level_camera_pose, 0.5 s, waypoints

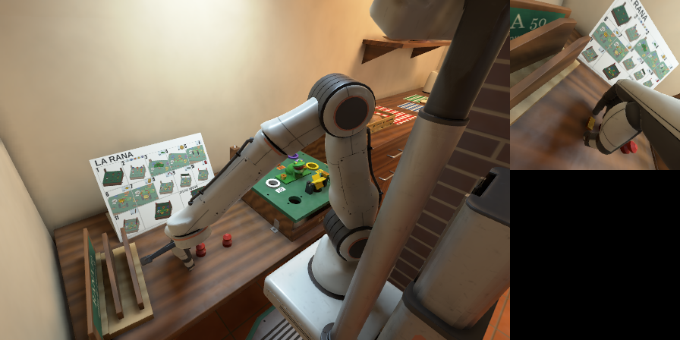R -188 678 550, 12 99 7, -53 0 84, 28, tips 22 33 176, 22 101 178, 9 62 106, -14 57 94, -30 55 85. Base. Camera 705, 3 52 85, 100 -5 0
R453670387512599507447500584028t500500500i500500500m500500500r500500500l500500500 B500500500

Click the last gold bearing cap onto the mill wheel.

R453671387512599507446500584026t500502500i500498500r500500499
